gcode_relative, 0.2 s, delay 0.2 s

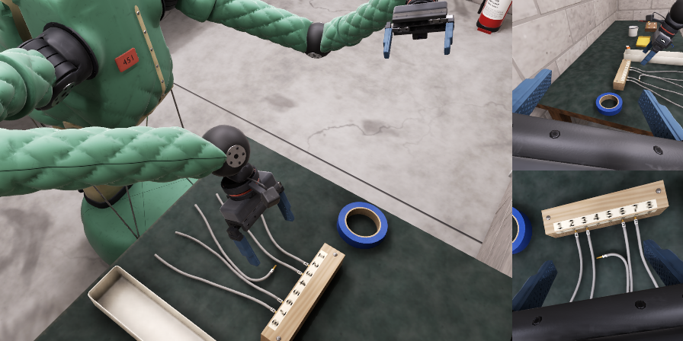R 719 -337 140, 50 -7 -87, -14 -99 0, 110. L 833 121 318, 21 -96 -18, -94 -15 -31, 110. Camera 881 -739 875, -28 57 -78, 89 45 1

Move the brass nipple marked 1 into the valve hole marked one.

T1 G91 G1 X9.7 Y2.3 Z-15.4 A0.1 B0.1 C-0.5 S66.0
T2 G91 G1 X0.0 Y0.1 Z0.0
